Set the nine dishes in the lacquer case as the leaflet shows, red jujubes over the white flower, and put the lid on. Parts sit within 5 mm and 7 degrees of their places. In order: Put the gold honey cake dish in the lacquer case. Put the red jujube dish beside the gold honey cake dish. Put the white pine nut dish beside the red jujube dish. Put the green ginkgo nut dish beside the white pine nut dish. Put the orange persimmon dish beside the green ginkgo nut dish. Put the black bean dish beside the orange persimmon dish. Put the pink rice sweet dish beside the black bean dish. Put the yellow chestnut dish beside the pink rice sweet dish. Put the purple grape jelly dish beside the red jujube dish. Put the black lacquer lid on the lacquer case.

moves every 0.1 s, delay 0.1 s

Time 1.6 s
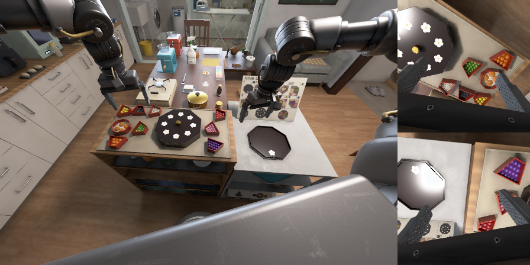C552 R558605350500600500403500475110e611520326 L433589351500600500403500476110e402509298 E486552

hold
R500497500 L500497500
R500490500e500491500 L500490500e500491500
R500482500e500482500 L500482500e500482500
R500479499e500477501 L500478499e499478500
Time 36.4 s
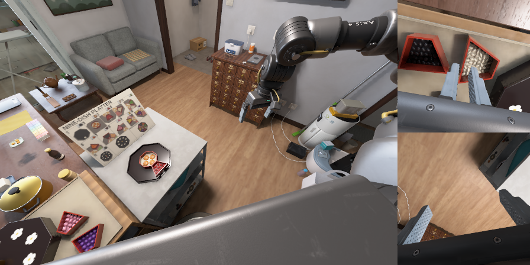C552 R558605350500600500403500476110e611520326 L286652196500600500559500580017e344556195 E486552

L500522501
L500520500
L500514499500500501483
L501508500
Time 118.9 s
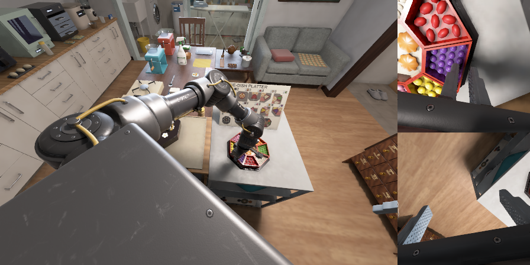C553 R630605252500600500424500565110e641520194 L554680335500600500422500437017e509572351 E541554

L457466511500493500500
L449466513499490500500
L445467513499488500500
L444470513500487500500
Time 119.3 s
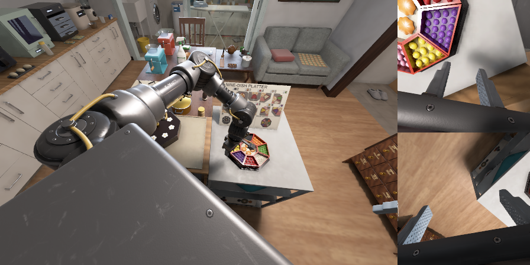C553 R630605252500600500424500565110e641520194 L539666339500600500428501431046e495562363 E541554

L442473513500486501500
L441477514499485501500
L438481515499485501500e437483512
L438484515500486501500
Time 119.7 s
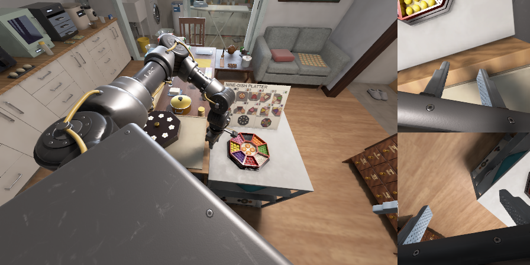C553 R630605252500600500424500565110e641520194 L516655344501600500442501418046e471554371 E541554

L439484515500486500500
L439484514500486500500
L438485514500486501500
L437486515500486501500
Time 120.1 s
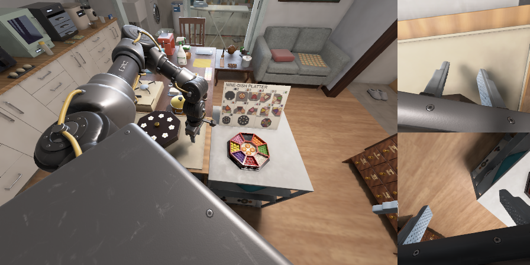C553 R630605252500600500424500565110e641520194 L491649350501600500460501408046e443549372 E541554

L437487515500486501500
L438488515500486500500
L438489514499486500500
L439490515500488501500
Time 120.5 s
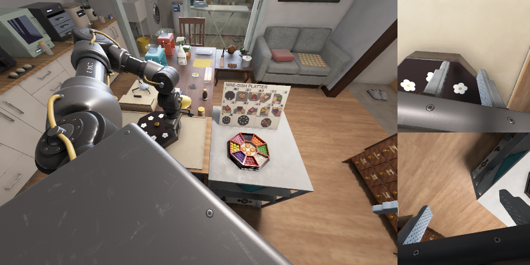C553 R630605252500600500424500565110e641520194 L466643356501600500478500402046e411548363 E541554

L440491514500491501500
L448494513500494501500
L460498509
L475500506
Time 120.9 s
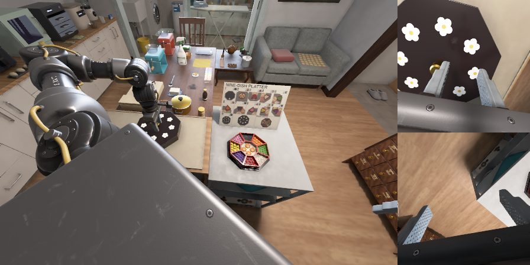C553 R630605252500600500424500565110e641520194 L442640361501600500492500400046e387553346 E541554

L489500503
hold
hold
hold
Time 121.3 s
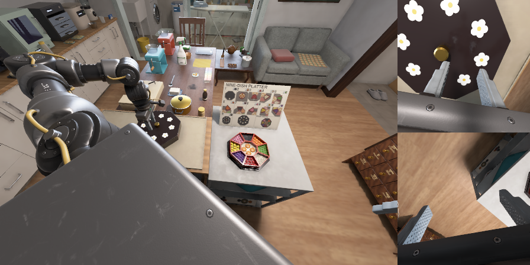C553 R630605252500600500424500565110e641520194 L436640363500600500493500400046e382555341 E541554

L501503508
L501507516
L502512524
L503516525
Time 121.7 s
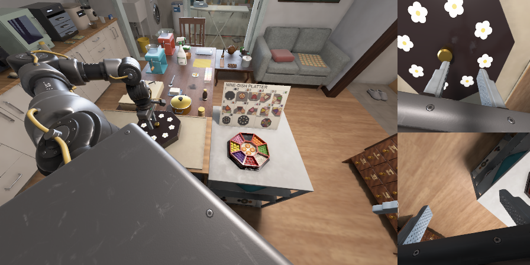C553 R630605252500600500424500565110e641520194 L436641366500600500492500400046e384554343 E541554

L503522520500501500500
L502526512
L500524505
L500519501501500500460
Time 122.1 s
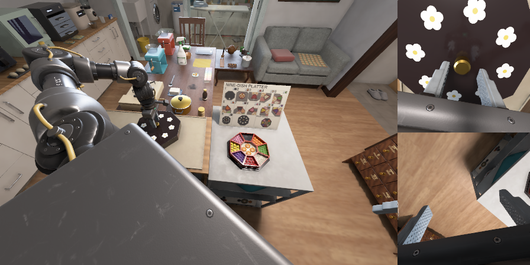C553 R630605252500600500424500565110e641520194 L437648373500600499492499400046e389554348 E541554

L500511500501500499460
L500505500501500499460
hold
L500500499500500500470
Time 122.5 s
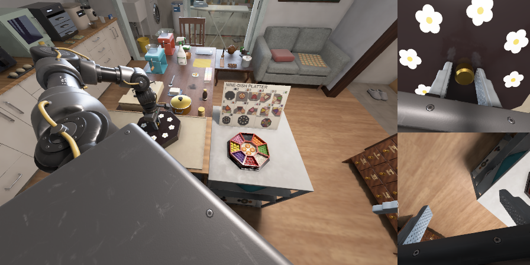C553 R630605252500600500424500565110e641520194 L437655374500600500492500400030e391554349 E541554

hold
hold
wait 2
L500489500
L500478500
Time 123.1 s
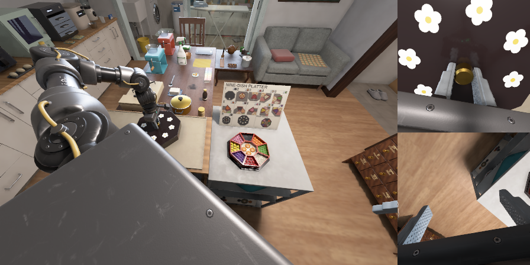C553 R630605252500600500424500565110e641520194 L437655374500600500492500400027e391554349 E541554

L504470500
L510468498
L526475496
L542485494
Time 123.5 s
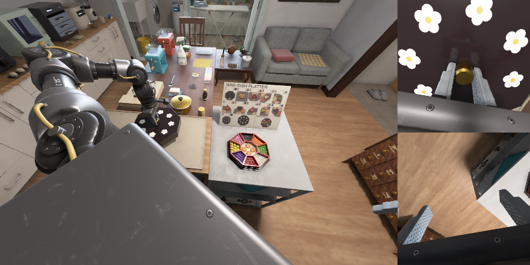C553 R630605252500600500424500565110e642520194 L438645374501600500492500400027e389553347 E541554

L556494492
L563497491
L565498490
Re500501500 L564499490500501500500e562492530
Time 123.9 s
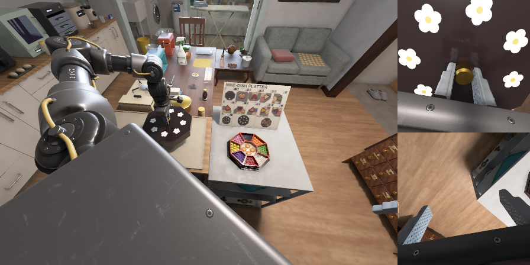C553 R630605252500600500424500565110e641520194 L459641371500600500492500400027e404550358 E541554

L564499489e565494525
L565499490e566494521
L565500490e565498515
L565501490e566500510
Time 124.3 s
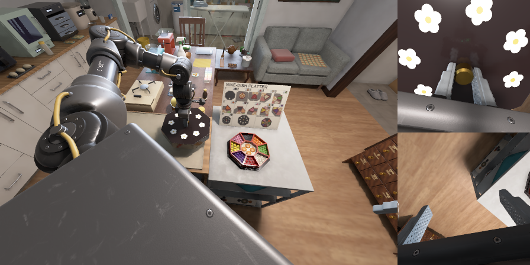C553 R630605252500600500424500565110e641520194 L485641367500600500492500400027e430548370 E541554

L565502490e565501506
L565500490e565500501
L563501489e564501496
L565502489
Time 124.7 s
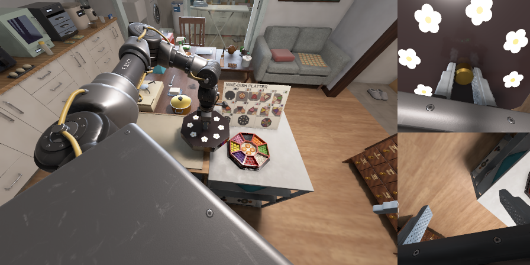C553 R630605252500600500424500565110e641520194 L511642363500600500491500400027e457548372 E541554

L565503490500501499500
L564504490
L563505491
L562509490
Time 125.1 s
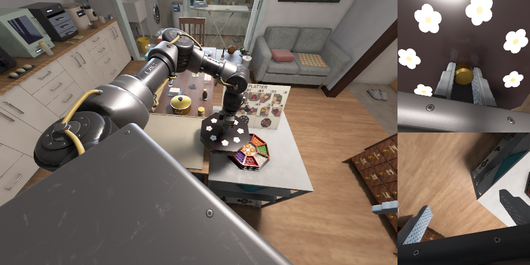C553 R630605252500600500424500565110e641520194 L537645359500600499491499400027e482550368 E541554

L560518491501501500500
L556526491
L552534492
L545537494
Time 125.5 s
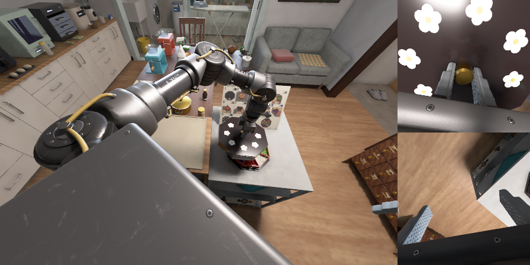C553 R630605252500600500424500565110e641520194 L562652356499600499490499401027e507557356 E541554

L533533496
L522525498
L510512501
hold
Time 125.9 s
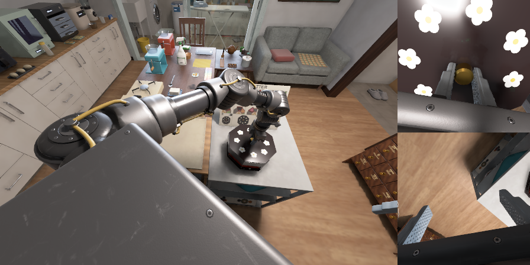C553 R630606252500600500424500565110e641520194 L576665353499600499490499400027e523568340 E541554

L499499502
hold
hold
L499505499
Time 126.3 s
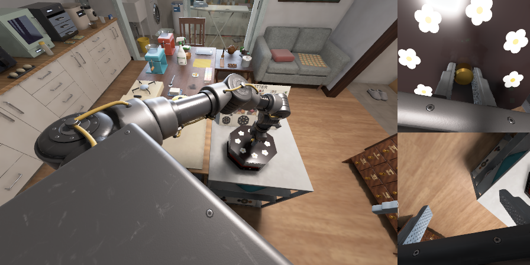C553 R630605252500600500424500565110e641520194 L577667354500600500490500401027e525570337 E541554

L499512499
L499517499
L500516500
L500514500
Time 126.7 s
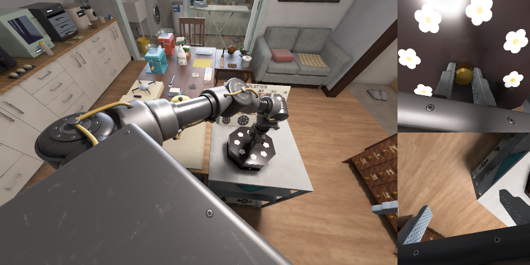C553 R630605252500600500424500565110e641520194 L577671353500600500490500401027e525573335 E541554

L500511500
L500509499
L500508500
L500508500
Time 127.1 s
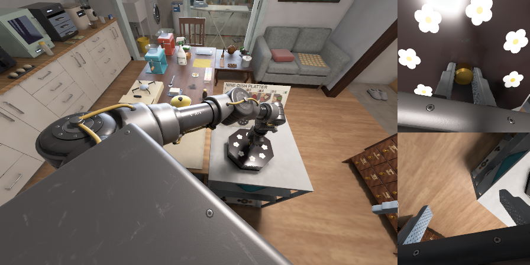C553 R630605252500600500424500565110e641520194 L577676354500600500490500401027e527578332 E541554

L500507500
hold
hold
hold
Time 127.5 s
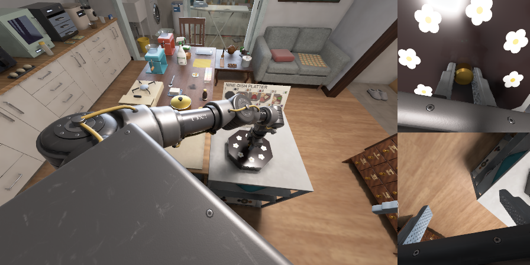C553 R630605252500600500424500565110e641520194 L577679353500600500490500400027e528581328 E541554

L500500500500500500519
hold
hold
hold
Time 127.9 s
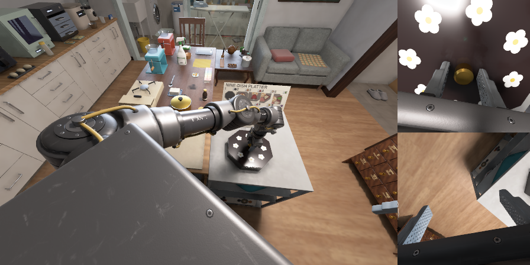C553 R630605252500600500424500565110e641520194 L577679354500600500490500400046e528581328 E541554

L499498500
L499489500
L498477499500500500534
L493460497
